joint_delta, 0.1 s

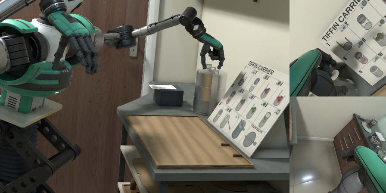R joints 119 100 -56 137 -81 102 -133, 327 -335 311, -1 0 -100, 98 -18 -1, 96, tips 15 -12 123, 21 106 124, 4 106 125, -13 107 122, -28 104 102. L joints 93 74 -60 100 57 -86 40, 568 441 230, 2 15 -99, -93 -37 -7, 26, tips 15 -18 125, 16 -76 126, 6 -43 74, -10 -40 66, -22 -39 60. Torso joints 186. Base. Camera 838 -1458 535, -26 94 -23, 95 29 8

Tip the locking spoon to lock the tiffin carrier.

R499501499500499499500500i500500500r500500500 L508535521586528448536507t500505500i500496500m500500499r500500500l500500500 B500500500
